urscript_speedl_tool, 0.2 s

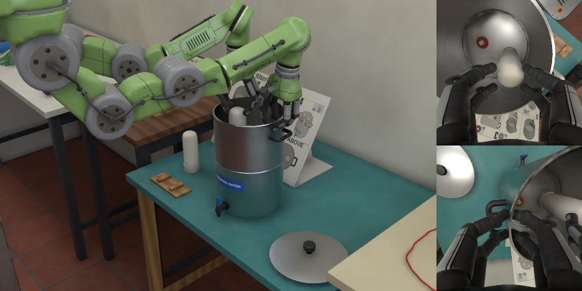R 137 595 1217, -13 98 12, -70 -17 69, 0, tips 19 -5 145, 18 6 146, -18 6 146, -18 -6 145. L 38 587 1315, 0 100 0, -94 0 34, 37, tips 18 27 146, 18 -27 147, -18 -27 147, -18 27 147. Base. Camera 886, -1 47 88, 100 3 0

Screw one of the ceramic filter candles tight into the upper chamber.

speedl(in_tool([0.000, 0.000, 0.000, 0.00, 0.00, 0.00]), a=5) # right
rq_move(255) # right
set_thumb([0.000, 0.000, 0.000]) # right
set_index([0.000, 0.000, 0.000]) # right
set_middle([0.000, 0.000, 0.000]) # right
set_ring([0.000, 0.000, 0.000]) # right
speedl(in_tool([-0.001, 0.002, -0.001, -0.01, 0.01, -2.10]), a=5) # left
rq_move(181) # left
set_thumb([0.000, 0.000, 0.000]) # left
set_index([0.000, 0.000, 0.000]) # left
set_middle([0.000, 0.000, 0.000]) # left
set_ring([0.000, 0.000, 0.000]) # left
set_base([0.000, 0.000, 0.00])
